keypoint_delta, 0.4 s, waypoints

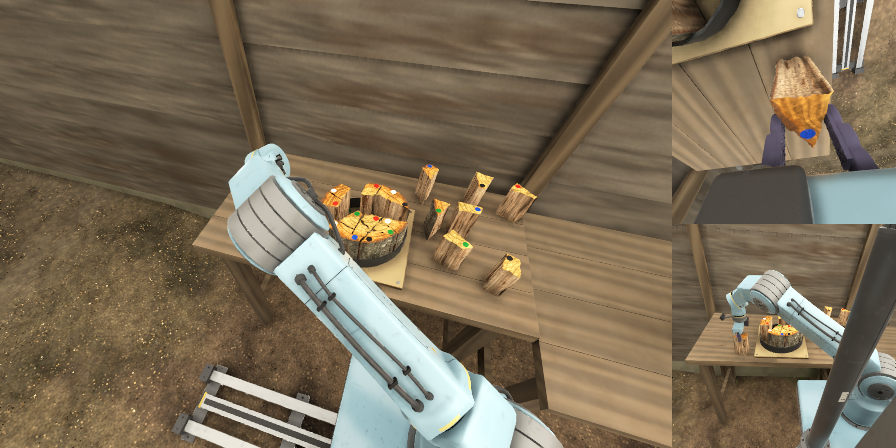R -152 614 496, 0 100 0, -29 0 -96, 39. Base. Camera 732, 0 79 62, 100 0 0

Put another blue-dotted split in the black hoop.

R506435500489499493511499509 B500500500
